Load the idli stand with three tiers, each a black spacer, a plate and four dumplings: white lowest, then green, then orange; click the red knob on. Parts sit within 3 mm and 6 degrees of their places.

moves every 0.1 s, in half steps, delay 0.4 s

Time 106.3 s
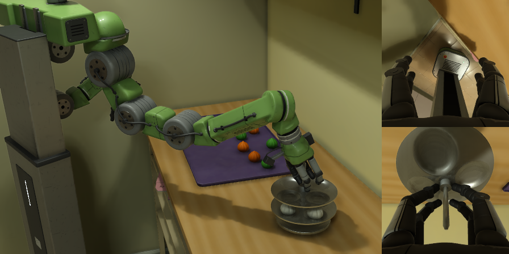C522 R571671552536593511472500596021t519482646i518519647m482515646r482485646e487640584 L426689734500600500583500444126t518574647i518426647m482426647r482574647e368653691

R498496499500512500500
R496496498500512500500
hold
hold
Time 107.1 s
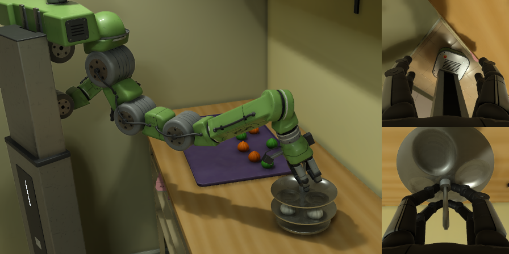C522 R571671552537593508480500598017t519484646i518517646m482509643r482492643e487641585 L426689734500600500583500444126t518574647i518426647m482426647r482574647e368653691

Rt500502499i500498499
R497498501500504500500t500499500i500501500m500501500r500499500
Rt500499500i500501500m500502500r500498500
Rt500498500i500502500m500503500r500497500
Rt500497500i500502500m500503500r500497500
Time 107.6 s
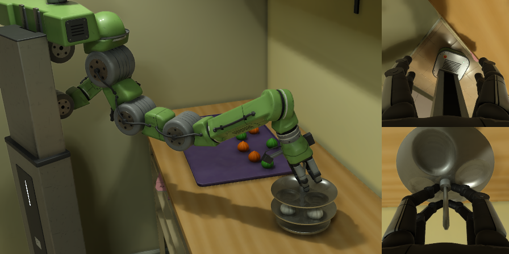C522 R571671552537593506485500599018t519484646i518518647m482508643r482492643e487642585 L426689734500600500583500444126t518574647i518426647m482426647r482574647e368653691

Rt500494500i500505500m500508501r500492501
Rm500510502r500489502
Ri500503500m500510503r500489503
Rm500507502r500492502
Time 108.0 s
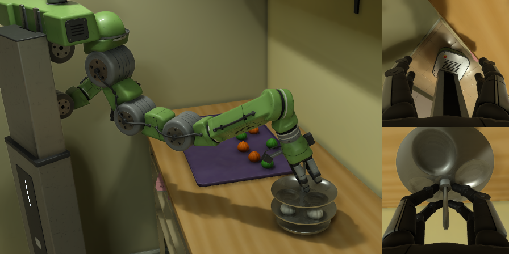C522 R571671552537593506486500599022t519482647i518520647m482510643r482490643e487642585 L426689734500600500583500444126t518574647i518426647m482426647r482574647e368653691

Rm500504501
hold
Rm500502500
Rr500499500
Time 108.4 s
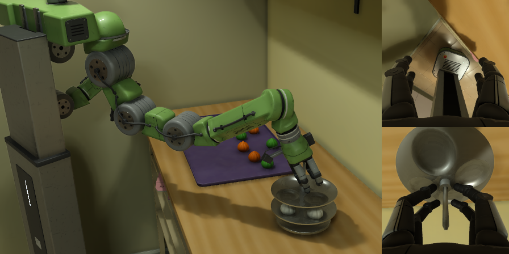C522 R571671552537593506486500599031t519476647i518524647m482520646r482480646e487642585 L426689734500600500583500444126t518574647i518426647m482426647r482574647e368653691

hold
R496494500
R496480500
R498464499
R498440499
R497420501
R497408501
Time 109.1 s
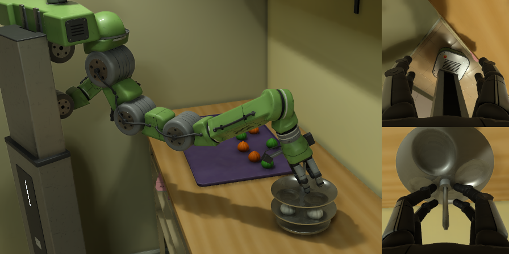C522 R571670552537593506486500599032t519476647i518524647m482524646r482476646e487642585 L426689734500600500583500444126t518574647i518426647m482426647r482574647e368653691

R496406503
R497412516
R497424534t500497500i500503500m500503500r500497500
R496452565t500491500i500509500m500508500r500491500
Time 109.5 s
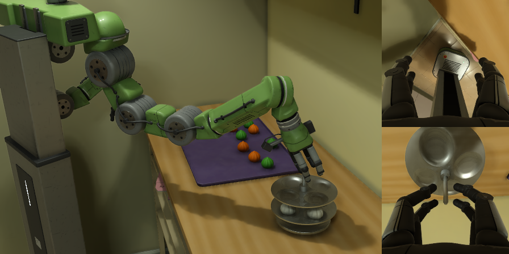C522 R571660552537593506486500599032t519476647i518524647m482524646r482476646e489636584 L426689734500600500583500444126t518574647i518426647m482426647r482574647e368653691

R493482590500498500500t500490500i500510500m500510500r500490500
R493508605500496500500
R495520610r500496500
R495528610500496500500
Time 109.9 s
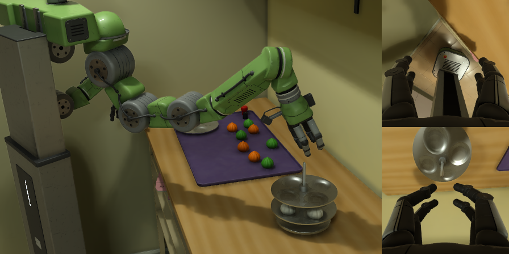C522 R571642555537593506486500599033t519476647i518524647m482525646r482476646e491626584 L426689734500600500583500444126t518574647i518426647m482426647r482574647e368653691

R494530608
R493532605502496501500
R494532608
R494532608502496501500
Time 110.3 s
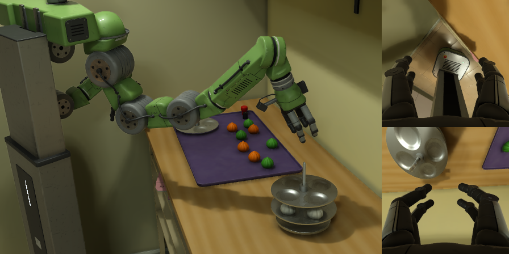C522 R571642575537593506484500599052t519466647i518534647m482534646r482466646e490630595 L426689735500600500583500444126t518574647i518426647m482426647r482574647e368653691

R494532608
R494532608500496500500
R494530608500496500500
R495530606
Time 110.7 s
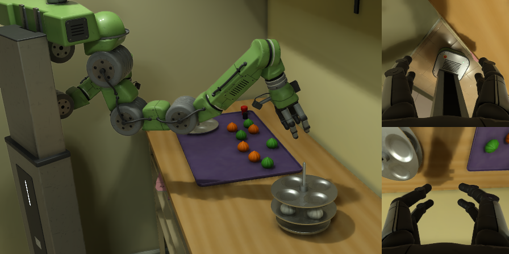C522 R570649597537593507482500598052t519466647i518534647m482534646r482466646e487638606 L426689734500600500583500444126t518574647i518426647m482426647r482574647e368653691

R494532608502496501500
R494532608
R494532608500496500500
R495530606
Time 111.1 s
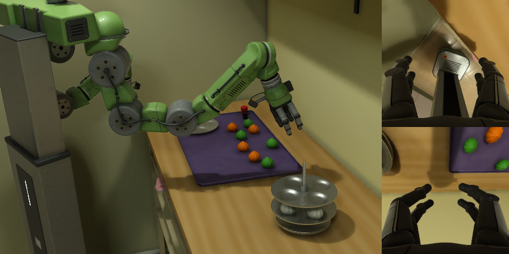C522 R569656619537593507480500598052t519466647i518534647m482534646r482466646e485644616 L426689735500600500583500444126t518574647i518426647m482426647r482574647e368653691

R495532606501496498500
R494536603
R493542600503496499500
R495548590
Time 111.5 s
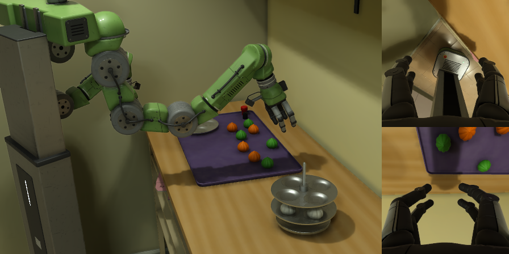C522 R569663642536593508478500598052t519466647i518534647m482534646r482466646e484649626 L426689735500600500583500444126t518574647i518426647m482426647r482574647e368653691

R495552577
R495548548
R496536522
R498520504
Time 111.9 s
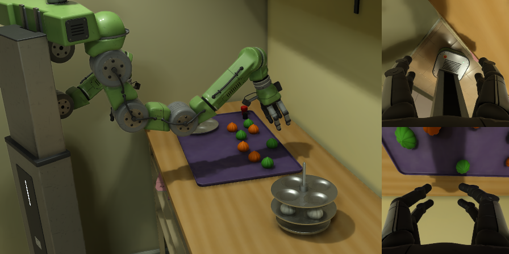C522 R568671663536593509476500597052t519466647i518534647m482534646r482466646e483652635 L426689735500600500583500444126t518574647i518426647m482426647r482574647e368653691

hold
hold
R498498499
hold
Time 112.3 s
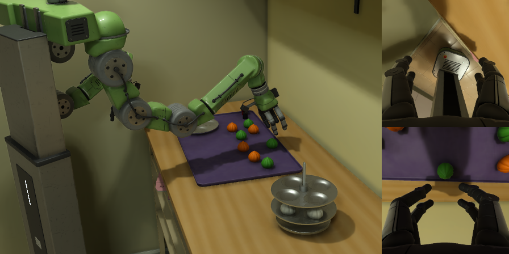C522 R568681675536593509476500597052t519466647i518534647m482534646r482466646e482655639 L426689735500600500583500444126t518574647i518426647m482426647r482574647e368653691

hold
hold
hold
R499500497
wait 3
R497512501e501516503
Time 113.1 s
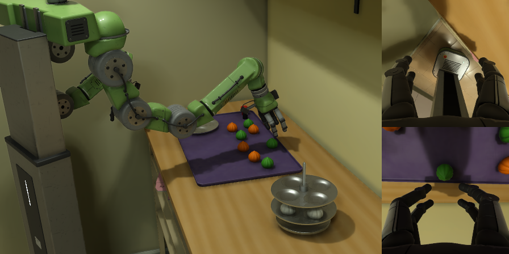C522 R568682675536593510475500597052t519466647i518534647m482534646r482466646e481656639 L426689735500600500583500444126t518574647i518426647m482426647r482574647e368653691

R497530501e497522501
R498546499e491522496
R498548499
R496544498
R498530499
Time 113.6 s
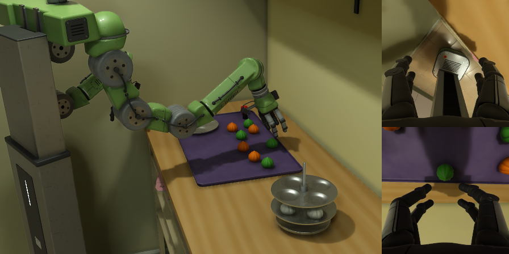C522 R568683675537593510476500597052t519466647i518534647m482534646r482466646e481657639 L426689735500600500583500444126t518574647i518426647m482426647r482574647e368653691

R498512499
hold
hold
Rt500503500i500497500m500498500r500502500
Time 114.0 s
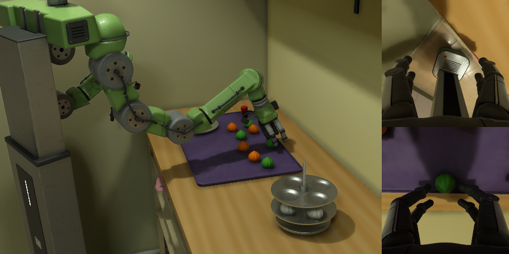C522 R568693675536593509476500597052t519466647i518534647m482534646r482466646e479661638 L426689735500600500583500444126t518574647i518426647m482426647r482574647e368653691

Rt500508500i500491500m500492500r500508500
Rt500502500i500498500m500499500r500501500
Rt500504499i500494498m500494499r500506499
Rt500502500i500497500m500498500r500502500
Rt500505500i500495500m500496500r500504500
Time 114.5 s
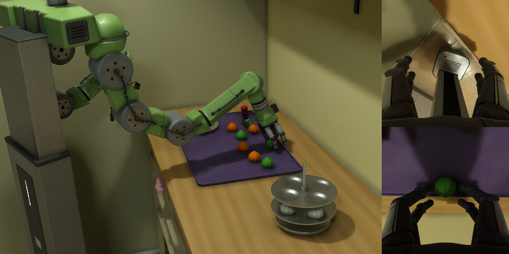C522 R568694675536593510475500597052t519466647i518534647m482534646r482466646e479662638 L426689735500600500583500444126t518574647i518426647m482426647r482574647e368653691

Rt500499501i500501501m500496501r500504501
Rt500499500
Rt500502499i500498499m500499500r500501500
Rt500506499i500493499m500496499r500504499
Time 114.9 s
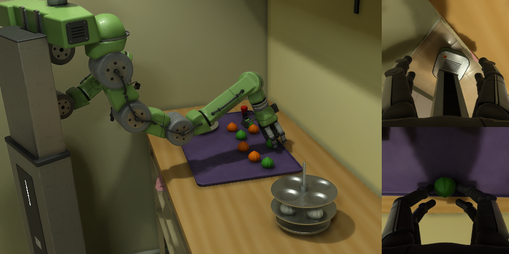C522 R568694675536593510475500597041t519471646i518528646m482529646r482472646e479662638 L426689735500600500583500444126t518574647i518426647m482426647r482574647e368653691

R498496499
R498482499i500493499
R497464496
R498440486
R495426469
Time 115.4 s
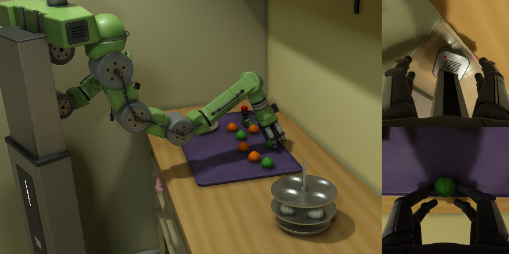C522 R568694675536593510475500597039t519472647i518528647m482525646r482475646e479662638 L426689735500600500583500444126t518574647i518426647m482426647r482574647e368653691

R491426447
R490436427
R490446409
R488454397
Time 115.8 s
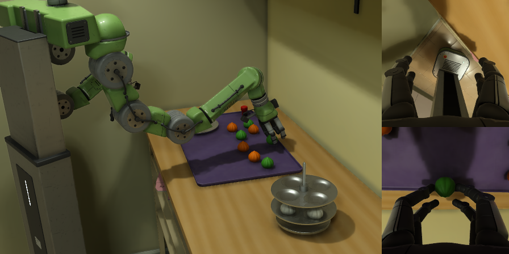C522 R567688674537593510475500597037t519473647i518527647m482522646r482478646e480660638 L426689735500600500583500444126t518574647i518426647m482426647r482574647e368653691

R487462390
R486466388
R486470388
R486472388
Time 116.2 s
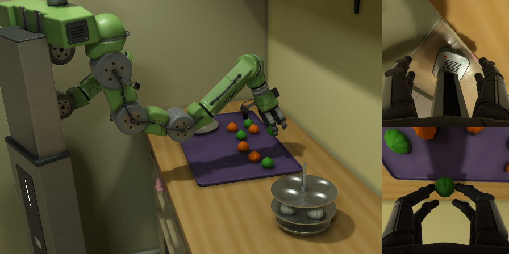C522 R566674660537592510475499597036t519474647i518526647m482522646r482478646e481657633 L426689735500600500583500444126t518574647i518426647m482426647r482574647e368653691

R486472388
R486470388
R486470388t500505499i500494499m500498500r500502500
R485470389
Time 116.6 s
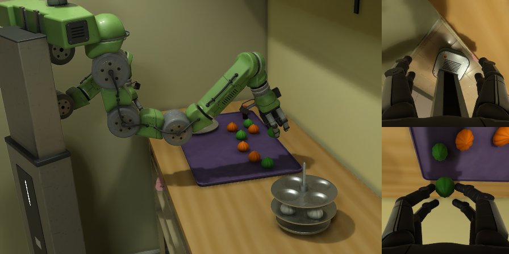C522 R564667638537592510475499597036t519474647i518526647m482522646r482478646e479655623 L426689735500600500583500444126t518574647i518426647m482426647r482574647e368653691

R485470389
R485468389
R486470388
R485470389
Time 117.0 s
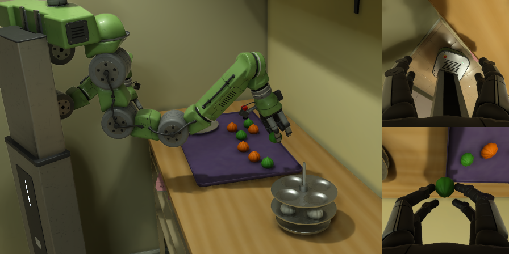C522 R561661614537592510475499597035t519474647i518525647m482522646r482478646e478651613 L426689735500600500583500444126t518574647i518426647m482426647r482574647e368653691

R487470390
R487472390
R491478388
R494484391
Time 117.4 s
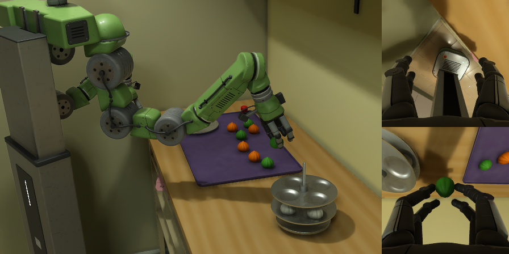C522 R559656591536593510475499597034t519475647i518525647m482520646r482480646e478645603 L426689734500600500583500444126t518574647i518426647m482426647r482574647e368653691

R499494407
R503506427
R508526440
R510542450
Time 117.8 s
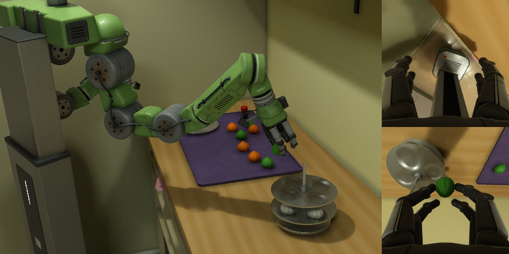C522 R557651569536593510475499597034t519475647i518525647m482520646r482480646e480638592 L426689734500600500583500444126t518574647i518426647m482426647r482574647e368653691

R507546466
R502538486
R497522496
hold
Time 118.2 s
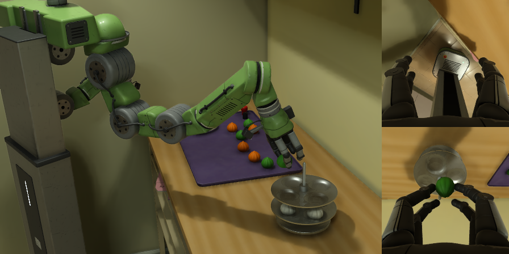C522 R558652552536593510475499597034t519475647i518525647m482520646r482480646e482636583 L426689734500600500583500444126t518574647i518426647m482426647r482574647e368653691

hold
hold
R497510501
R497524501
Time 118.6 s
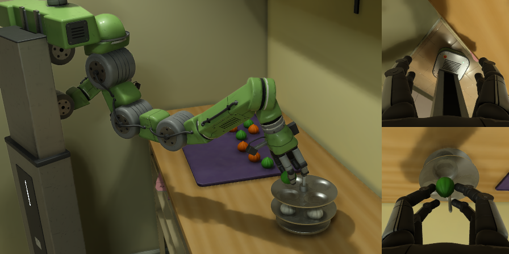C522 R559661547536593510475499597034t519475647i518525647m482520646r482480646e483640581 L426689734500600500583500444126t518574647i518426647m482426647r482574647e368653691

R497538501
R497540501
R497534501
R497522501t500503499i500496499
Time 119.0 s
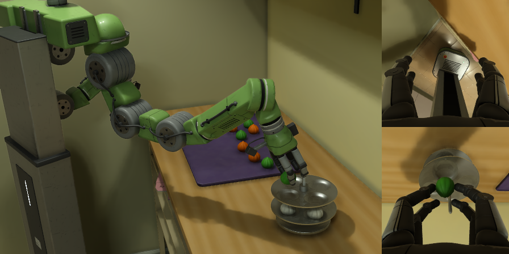C522 R559661547536593510475500597034t519475647i518525647m482520646r482480646e482641581 L426689734500600500583500444126t518574647i518426647m482426647r482574647e368653691

R497510501t500501500i500499500
Rt500499500i500501500m500501500r500499500
Rt500498500i500501500m500502500r500498500
Rt500498500i500502500m500503500r500497500
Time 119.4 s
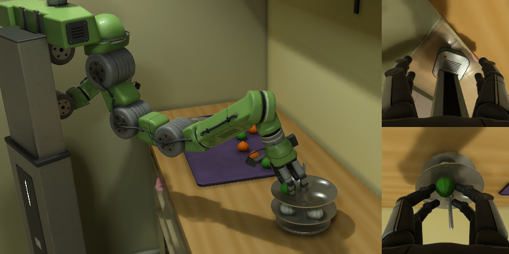C522 R559669547536593510475499597034t519475647i518525647m482520646r482480646e481645582 L426689734500600500583500444126t518574647i518426647m482426647r482574647e368653691

Rt500498500i500503500m500503500r500497500
Rt500494500i500506500m500509501r500491501
Rt500496500m500509501r500491501
hold
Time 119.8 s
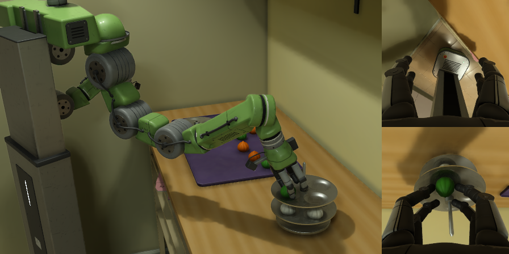C522 R559671547536593510476500597037t519473647i518526647m482521646r482479646e481646582 L426689734500600500583500444126t518574647i518426647m482426647r482574647e368653691

Rr500496500
hold
hold
R497482501
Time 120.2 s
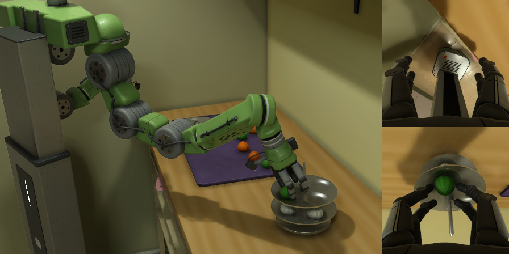C522 R559671547536593510475500597046t519469647i518531647m482528646r482472647e481646582 L426689734500600500583500444126t518574647i518426647m482426647r482574647e368653691

R497464501
R493440506
R486426511
R471428529499504502500
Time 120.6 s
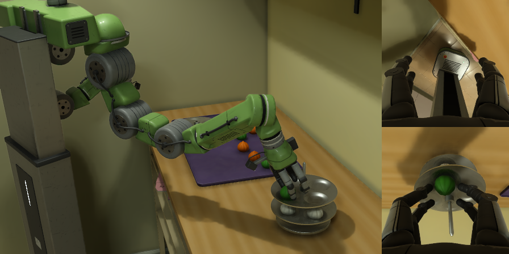C522 R559671547536593510475500597048t519468647i518532647m482531647r482468647e481646582 L426689734500600500583500444126t518574647i518426647m482426647r482574647e368653691

R459442545499508502500t500498500i500502500m500503500r500498500
R461468565500510504500t500497500r500497500
R471490581502510505500m500503500
R485508594502510505500
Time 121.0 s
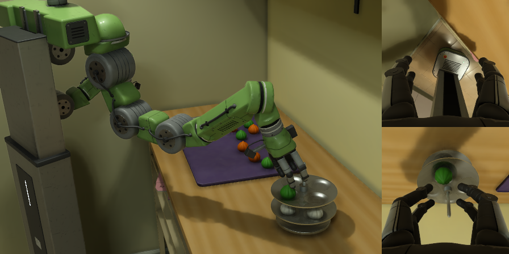C522 R558661548537593509476500597048t519468647i518532647m482531647r482468647e482641582 L426689734500600500583500444126t518574647i518426647m482426647r482574647e368653691

R496520602502512505500
R504526605501512507500
R507528607499512506500
R510528606500512504500
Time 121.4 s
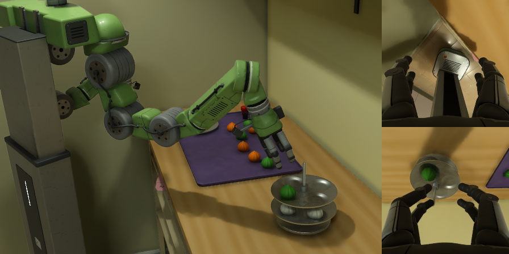C522 R551653560535593507482500598051t519466647i518534647m482534647r482466647e477640589 L425689734500600500583500444126t518574647i518426647m482426647r482574647e368653691

R510530606500512504500
R510530606502512505500
R510530606500512504500
R511530604500512504500
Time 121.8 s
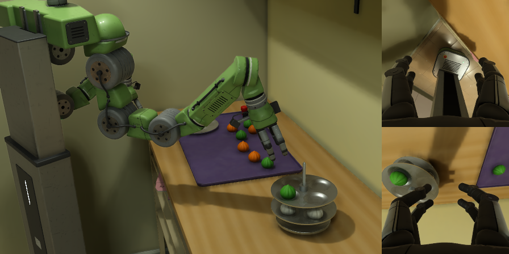C522 R552658581532595503491500600052t519466647i518534647m482534647r482466647e475645601 L426689734500600500583500444126t518574647i518426647m482426647r482574647e368653691

R511530604500512504500
R510534602501512503500
R509540599501512503500
R508548587501508503500
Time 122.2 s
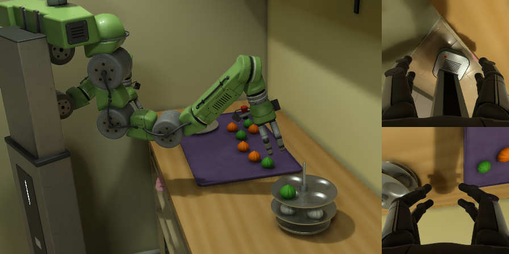C522 R555664603529596500500500600052t519466647i518534647m482534647r482466647e475651611 L426689735500600500583500444126t518574647i518426647m482426647r482574647e368653691

R507550574
R503544546
R499534522
R497518505
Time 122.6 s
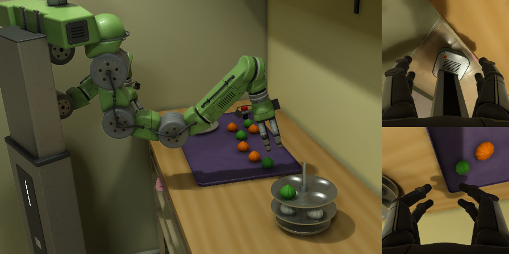C522 R557672624527596497509500600052t519466647i518534647m482534647r482466647e477655620 L426689735500600500583500444126t518574647i518426647m482426647r482574647e368653691

hold
hold
R498514499
R498530499
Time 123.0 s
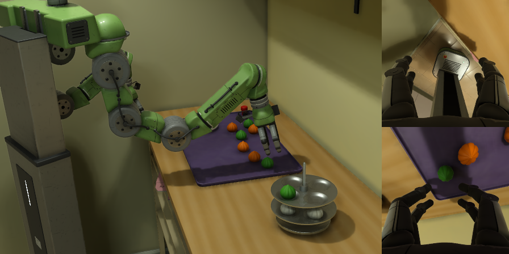C522 R558681635526597497510500599052t519466647i518534647m482534647r482466647e478661625 L426689735500600500583500444126t518574647i518426647m482426647r482574647e368653691

R498544499
R498548499
R497544501
R497530501
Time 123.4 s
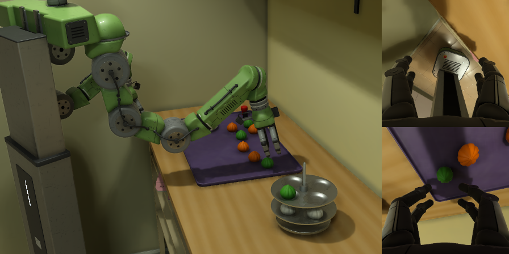C522 R558683635526597497510500599052t519466647i518534647m482534647r482466647e477662625 L426689735500600500583500444126t518574647i518426647m482426647r482574647e368653691

hold
hold
R498498499
hold
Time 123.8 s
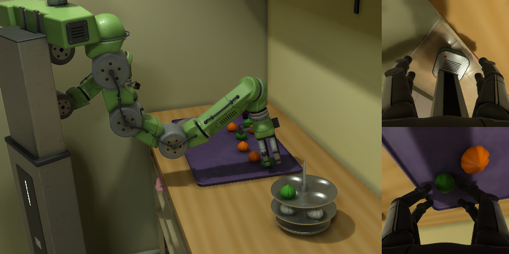C522 R558693635526597497510500599052t519466647i518534647m482534647r482466647e475667624 L426689735500600500583500444126t518574647i518426647m482426647r482574647e368653691

Rt500501500i500499500m500499500r500501500
Rt500504499i500494499m500494499r500506499
R496500498t500503500i500497500m500498500r500502500
Rt500507500i500495500m500493500r500507500
Rt500505500i500495500m500496500r500504500
Rt500505500i500495500m500495500r500504500
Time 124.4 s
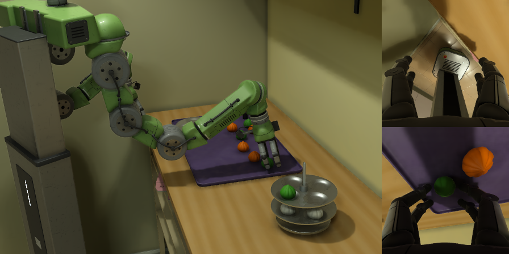C522 R558695635526597497510500599052t519466647i518534647m482534647r482466647e474668624 L426689735500600500583500444126t518574647i518426647m482426647r482574647e368653691

Rt500501500i500499500m500495500r500504500
Rr500504500
Rt500502500i500496499m500498500r500502500
Rt500504499i500493498m500497499r500503499
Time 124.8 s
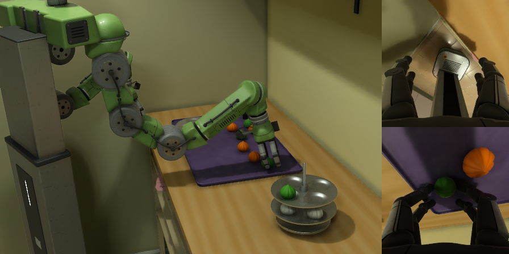C522 R558695635526597497510500599041t519472647i518529647m482528646r482472646e474668624 L426689735500600500583500444126t518574647i518426647m482426647r482574647e368653691

R497494501
R499480502t500505499i500493499m500497499r500503499
R501462498
R502440486
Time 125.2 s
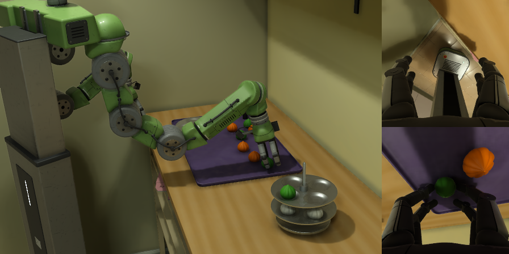C522 R558695635526597497510500599040t519472647i518529647m482524646r482475646e474668624 L426689735500600500583500444126t518574647i518426647m482426647r482574647e368653691

R506424472
R514422451
R521432431
R525442413
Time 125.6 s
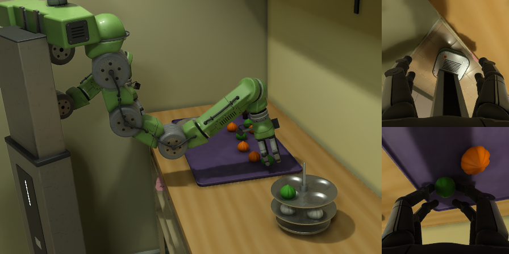C522 R559691635526597497510500599037t519473647i518527647m482522645r482478645e475667624 L426689735500600500583500444126t518574647i518426647m482426647r482574647e368653691

R530448402
R531456395
R531460395
R530464393
